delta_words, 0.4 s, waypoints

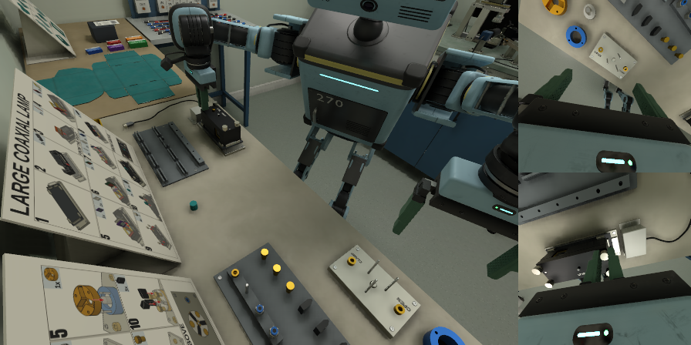R -150 408 705, 0 100 1, -56 -1 83, 13. L 275 301 177, 0 100 0, -85 0 52, 110. Base. Camera 1349, 4 70 71, 100 -6 0

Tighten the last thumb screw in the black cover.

R right 0 cw 53 tipleft 1 close 13 L right 0 tipaway 0 B500500500
